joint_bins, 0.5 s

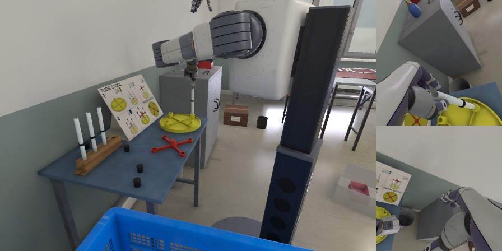R joints 120 55 -77 91 -94 98 -144, 544 -307 1373, 0 0 -100, 100 0 0, 96, tips 15 -12 123, 21 106 124, 4 106 125, -13 107 122, -28 104 102. L joints 77 -13 -90 62 57 -53 31, 556 -259 968, 5 1 -100, -63 77 -2, 4, tips 15 -32 124, 16 -58 126, 7 -45 66, -10 -42 59, -22 -41 53. Torso joints 760. Base. Camera -217 753 1273, 57 -71 -41, -78 -63 1

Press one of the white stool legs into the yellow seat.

128 128 128 128 128 128 128 255 128 128 128 128 128 128 128 128 128 128 128 128 128 128 128 124 127 126 125 125 131 128 0 129 124 126 129 133 126 128 128 126 128 127 126 127 127 126 128 128 128 128
